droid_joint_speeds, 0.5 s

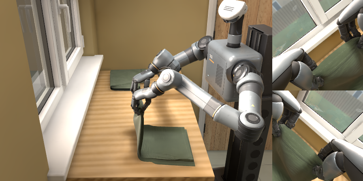R joints 51 28 -49 123 21 -103 71, 528 22 201, 15 7 -99, 99 4 15, 1, tips 16 39 123, 24 56 125, 6 57 126, -13 50 122. L joints 33 70 -27 133 53 -67 47, 553 163 204, 13 -11 -98, -94 30 -16, 2, tips 17 -33 124, 24 -52 125, 6 -51 126, -13 -47 121. Torso joints 593. Base. Camera 754 1295 880, -15 -88 -45, -98 17 -2

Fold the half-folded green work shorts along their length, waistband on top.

[-0.01, -0.02, -0.07, 0.13, -0.08, -0.10, 0.07, 1.00, 0.000, 0.000, 0.000, 0.000, 0.000, 0.000, 0.000, 0.000, 0.000, 0.000, 0.000, 0.000, -0.19, 0.12, 0.16, 0.18, 0.00, 0.05, 0.07, 1.00, 0.000, 0.000, 0.000, 0.000, 0.000, 0.000, 0.000, 0.000, 0.000, 0.000, 0.000, 0.000, 0.001, 0.000, 0.000, 0.000]
